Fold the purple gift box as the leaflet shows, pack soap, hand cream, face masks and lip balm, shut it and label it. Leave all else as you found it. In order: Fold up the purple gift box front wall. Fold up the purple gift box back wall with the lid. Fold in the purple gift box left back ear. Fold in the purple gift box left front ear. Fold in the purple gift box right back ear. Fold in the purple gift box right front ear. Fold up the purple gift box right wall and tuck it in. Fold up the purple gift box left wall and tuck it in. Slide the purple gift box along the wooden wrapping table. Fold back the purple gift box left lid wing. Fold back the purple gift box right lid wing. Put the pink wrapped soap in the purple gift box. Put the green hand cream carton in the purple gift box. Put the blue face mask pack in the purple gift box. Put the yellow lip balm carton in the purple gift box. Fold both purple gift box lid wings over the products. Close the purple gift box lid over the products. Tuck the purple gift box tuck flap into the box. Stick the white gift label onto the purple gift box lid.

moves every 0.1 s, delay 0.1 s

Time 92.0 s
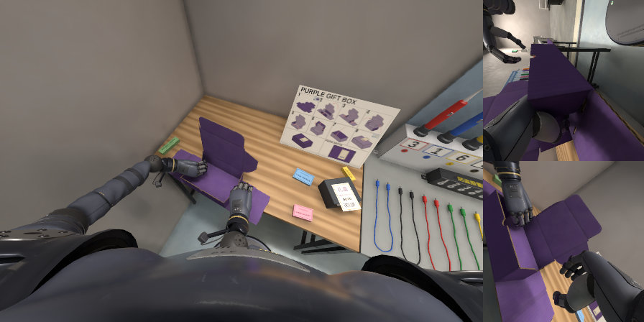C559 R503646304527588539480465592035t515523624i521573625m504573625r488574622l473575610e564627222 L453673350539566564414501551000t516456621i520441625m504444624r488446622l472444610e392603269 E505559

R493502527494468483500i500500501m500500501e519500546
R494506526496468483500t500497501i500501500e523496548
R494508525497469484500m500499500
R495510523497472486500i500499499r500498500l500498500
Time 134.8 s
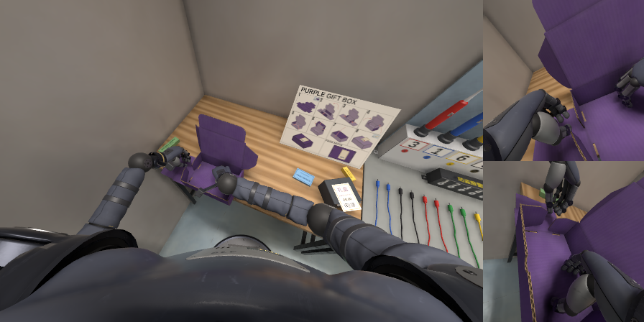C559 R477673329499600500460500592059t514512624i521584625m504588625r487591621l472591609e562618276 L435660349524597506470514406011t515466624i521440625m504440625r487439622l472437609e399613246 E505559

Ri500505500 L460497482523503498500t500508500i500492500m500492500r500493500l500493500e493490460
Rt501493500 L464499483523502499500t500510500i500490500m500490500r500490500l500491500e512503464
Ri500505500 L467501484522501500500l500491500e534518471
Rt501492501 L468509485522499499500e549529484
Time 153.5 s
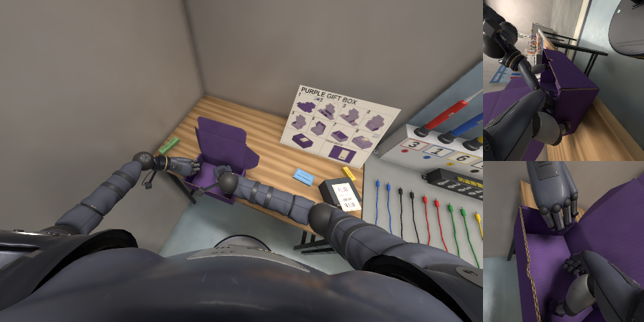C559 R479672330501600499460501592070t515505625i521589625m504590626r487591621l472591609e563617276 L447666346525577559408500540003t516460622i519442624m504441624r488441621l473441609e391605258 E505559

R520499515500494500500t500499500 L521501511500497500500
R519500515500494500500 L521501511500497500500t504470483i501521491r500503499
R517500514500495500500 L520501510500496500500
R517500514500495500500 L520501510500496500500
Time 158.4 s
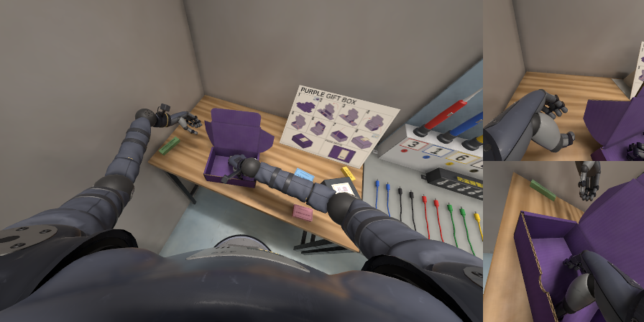C559 R495673345500600502449499586094t515491624i521600626m504601625r487603621l473598605e576612283 L449645391567573485484495401039t515480625i521426626m504425625r488425621l473423609e415603296 E505559

Rm502506501 L539510514496500502500
L528507505
Rm502507501
L499502501
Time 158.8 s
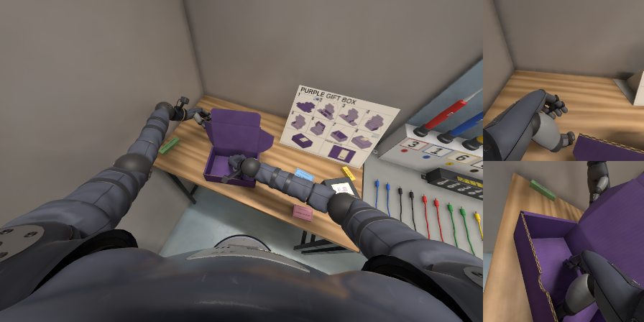C559 R495673345500600502449498586093t515492624i521598626m504601626r487603621l473599605e576612283 L462648399565574481484489402039t515480625i521426626m504425625r488425621l473423609e426598307 E505559

hold
Rm502507500
hold
hold
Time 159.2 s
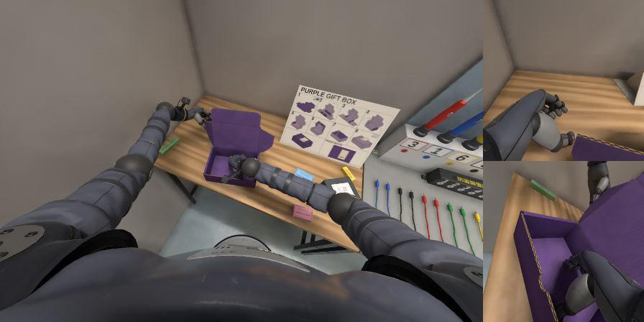C559 R495673345500600502449498586093t515492624i521598626m504601626r487603621l473599605e576612283 L463648399565574482484490402039t515480625i521426626m504425625r488425621l473423609e426598307 E505559

Rm501508500 L499502502
Rt500499500 L500501497498500500500
L502499484495500501500
Rm501506500 L499497475
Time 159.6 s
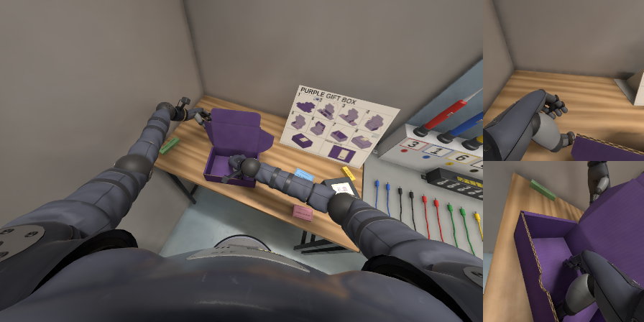C559 R495673345500600502449498586094t515492624i521598626m504603625r487603621l473599605e576612283 L463648398565574481484489402039t515480625i521426626m504425625r488425621l473423609e426599306 E505559

Rm501503500 L492495473500500499500
Rt500501500i501506498m500503500 L487494474503498499500
Rt500506502i501503499m499497501 L487495474505497499500t500501500
R502508498t500510502i500501500m499495501 L492496473504495499500t500505500i500496500m500497500r500497500l499497500
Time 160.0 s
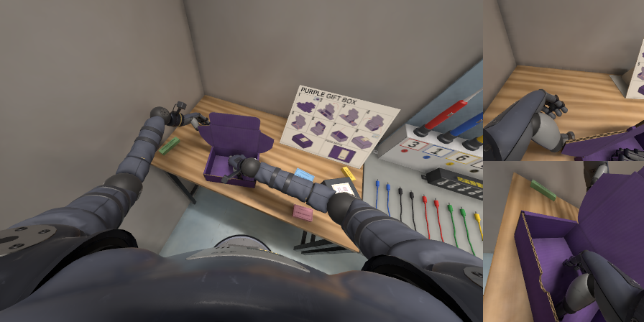C559 R495674344500600501449499586096t515491624i520598626m505609624r487603621l473599605e576612283 L460646386564574481486488402039t515480625i521426626m504425625r488425621l473423609e417607293 E505559

Rt501511502i500499500m499494501 L500498472499491501500
Rt501510502 L510499475496492501500t501509500i500494500m500495500r500494500l500494500
Rt501508502 L521499482495498500500t501509499m500495500
Rt501504501i501500500 L527499489495503500500t502507500i500500499m500499500r500499500l500500499
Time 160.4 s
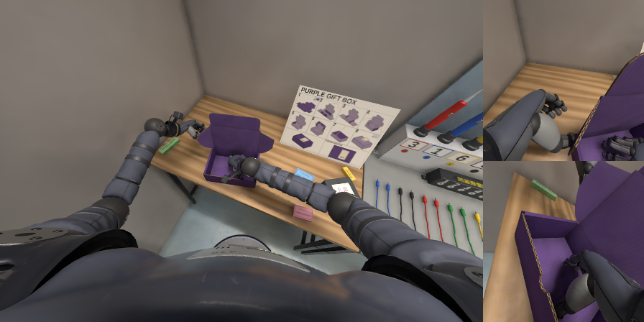C559 R495674344500600500449500586093t514496625i520599626m504609624r487603621l473599605e576612283 L460645374565575489497489401045t514482624i521422626m504422625r488422621l472419610e410612278 E505559

Rt501501500i501501500 L528499494497506500500t503506500l500502500
L524500497500506499500t502496501i500505500m500505500r500505500l500504500
Rt501500500i501501500m500495501 L518501499502504499500i500505500m500505500r500505500l500505500
Rt500499500i501502499 L514501500502502499500t502489500m500505500r500505500
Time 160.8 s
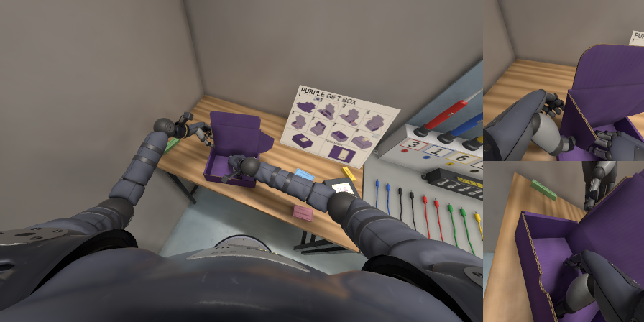C559 R495674344500600500449500586093t515495625i520599626m504608624r487603621l473599605e576612283 L470644370565574483490485402050t513487624i521423625m504422625r488421621l473420609e413613279 E505559

L512501501502501499500t502501500i500505500m500505500r500505500l500504500
Rt500499500 L510501502503500499500i500504500m500507500r500510500l500505500
Rt501498500m500496502 L509502502503500500500i500504500m500505500r500505500l500505500
L508502502502500500500i500510500m500511500r500509500l500511500
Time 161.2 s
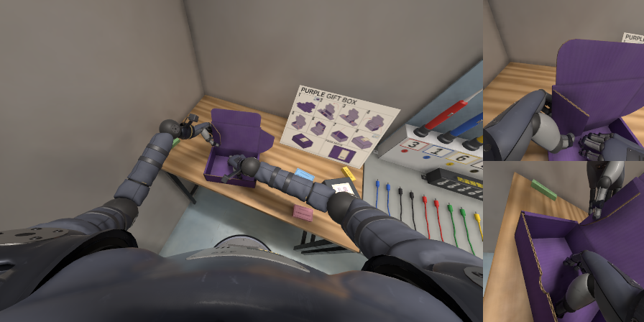C559 R495674344500600500449500586095t514495625i521601625m504608624r487603621l473599605e576612283 L476644370565574484488489401040t514484624i521429625m504429625r488429621l473426609e416615279 E505559

Ri500501500 L508501503502500499500t502491499i499503499m500501499r500502500l500505500
L507501503502500499500
Ri500501500m500496501 Lt502488499i500500499m500499499r500502500l500502500
R502509498 L500500500
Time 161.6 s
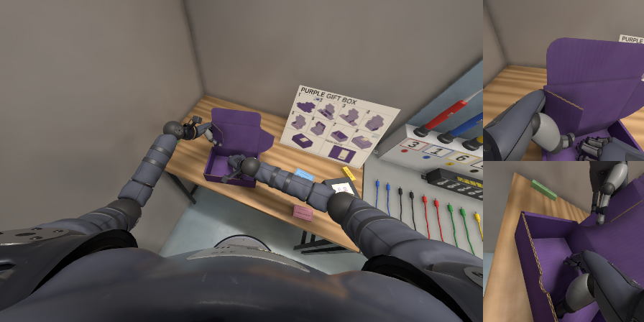C559 R495674344500600501449500586096t515494625i521602625m504608624r487603621l473599605e576612283 L479644371566574486488492401032t514481624i521434624m504434624r488435621l473433609e418615279 E505559

L496500499498500501500
L493500499497500501500t500496500
L491500500497499501500t500499500i500497501m500497501r500496500l500496500
L488501500498499501500t500506500i500490501m500490501r500491500l500488500
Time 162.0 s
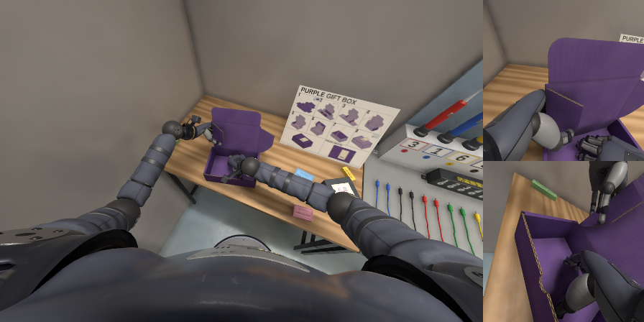C559 R494674344500600501449499586096t515494625i521602625m504608624r487603621l473599605e576612283 L477644370566574484488490401025t515475624i521435624m504435624r488437622l473436609e416615279 E505559

L484501501498498501500t500509501i500488501m500487501r500486500l500487500
L476501503497497501500t500506500i500492500m500492500r500490500l500490500
L465501507498495501500t500509500i500492500m500493500r500490500l500492500
L467501509499495501500i500495500l500494500
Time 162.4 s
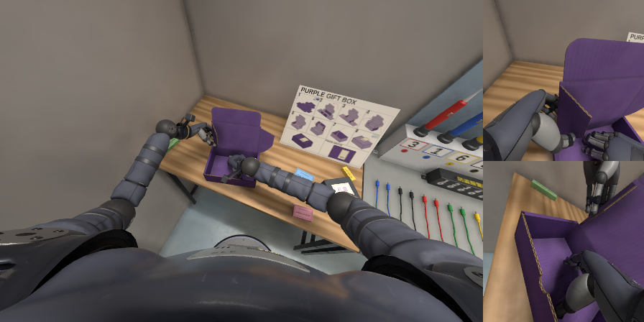C559 R494674345500600501449500586096t515494625i521602625m504608624r487603621l473599605e576612283 L470644371565574484491486401045t515483624i521424625m504423625r487424622l473422609e413614278 E505559

L483500505t500504500
L497500502500500500500t500499500
Lt500499500
Lt500499500
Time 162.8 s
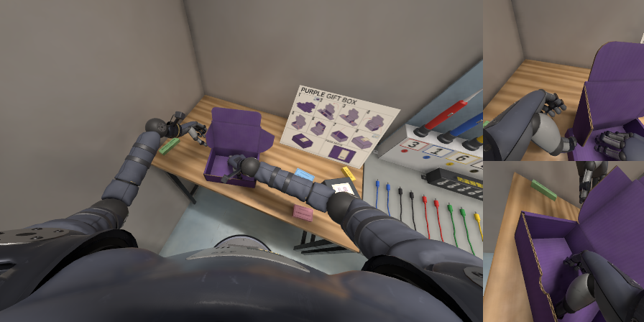C559 R495674344500600501449500586096t514494625i521602625m504608624r487603621l473599605e576612283 L461644372565575486495486401055t515489624i521419625m504419625r487418622l473417609e410612278 E505559

hold
hold
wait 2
L500501502
hold
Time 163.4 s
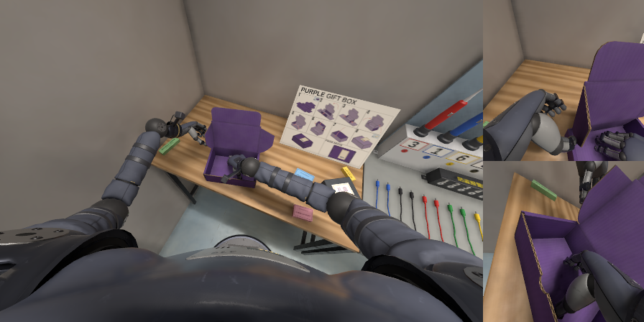C559 R494674344500600501449499586096t515494625i521602625m504608624r487603621l473599605e576612283 L461644373565575486495486401054t515488624i521419625m504419625r487418622l473417609e410612278 E505559

hold
hold
R507492498498498499500t501504501i500498501m500496502r500495500l499499501 L494501483512503504500t500499500i500501500r500504500l500504500
R511477499499496499500t501518502i500491502m500492502 L488501465524505508500t500490500i500505500m500503500r500506500l500506500
R511465500500494500500t501535500i500482503m500489501 L488500456528506510500t500496500i500503500r500503500l500502500
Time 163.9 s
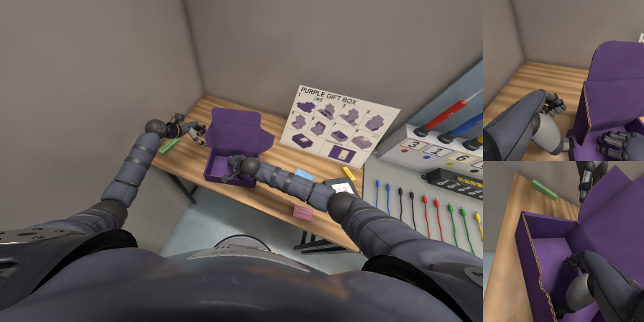C559 R496673343501600500448501585095t515494625i521602625m504606625r487602621l473599605e577611282 L460645370563577490494493400054t515488624i521419625m504419625r487419622l473418609e408613273 E505559

R511464498499492501500t501537498i500481503m500489501 L492500455527507512500t500492500i500508500m500509500r500505500l500507500
R512467499498491503500t499488498i500502498m500496500r500494500l500495502 L502504458523507515500t500497500i500510500m500511500r500505500l500504500
R513471499497490504500t499484498i500498497m500488499r500486500l500491503 L514507463518507517500t500497500i500505500m500505500r500505500
R516474498496491504500t499484499m500490499r500488500e526480507 L529507471512506517500t500495499i500502499l499501500
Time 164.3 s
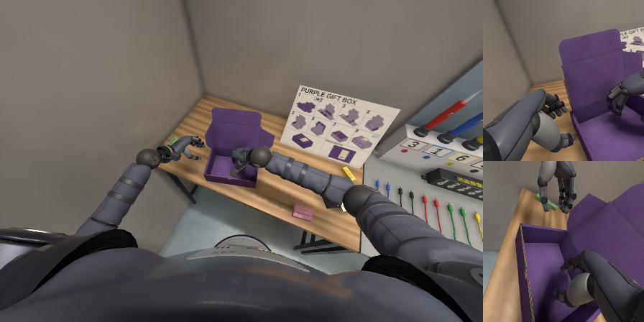C559 R501657344499600499439500579049t516525626i521585628m504594626r487597621l472597606e587605287 L457646353548586517482529406037t515480624i521428625m504428625r487426622l473425609e400614248 E505559

R519477497497493504500t500495499i500506499m500499500r500498500l501491502 L539507479506504517500t500491498i500503499m500501499
R526483495499499504500t500503500i500501500m500496500r500495500l501492501 L545508486502503516500t500495500i500501500m500500499r500499500l500499500
R533488493500505505500t500508500i500490500m500490500r500490500 L546509492499504516500t500503501i500496501m500497500r500497500l500497500
R538492492500509505500t500510500i500490500m500488500r500488500l500495500 L538513500495506514500t500517501i500486501m500487501r500488500l501491500
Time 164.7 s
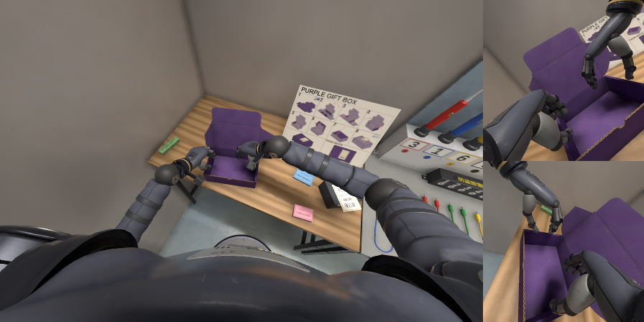C559 R509647342493600496432498573065t515509625i521590626m504588626r487587621l473585609e599598286 L471649342526593525467533412027t515473623i521431625m504430625r488428622l472426609e414621239 E505559

R540494493501510505500t500503500i500490500m500495500r500495500l500496500 L528520506492508513500t500507500i500495500m500496500r500497500l500498500
R543494492503512505500t500503500i500494500m500496500r500497500l500496500 L520526511489510512500t500511500i500491500m500492500r500492500l500492500
R547494492503515505500t500502499i500498499m500498499l500497500 L516529512487511510500t500503500i500498500m500498500r500499500l500497500
R544495499501518508500t501514498i500494499m500494499 L511528509489509508500t500511500i500490500m500490500r500490500l500493500
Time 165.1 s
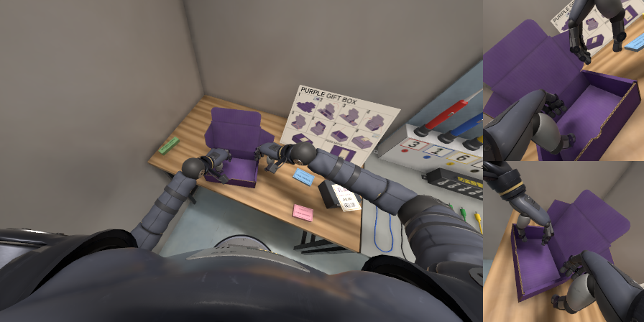C559 R527644338485599500444491583045t515516625i521576626m504577626r487576622l473579609e614595272 L484658344508599512451515414047t515484624i521422626m504422625r487421622l473419610e425625252 E505559

R536497507498520513500t500502500i500498500m500499500 L507526504493507506500t500503500i500498500m500498500r500498500l500499499
R525498517494522519500t501509498i500494499m500497499 L504523502496505503500t500509500i500491500m500491500r500491500l500492498
R516499525491524523500t499495500i500502500m500502500e500504492 L501521501497504501500t500514500i500486500m500486500r500486500l500488496
R511499529490525525500 L500519501l500490497
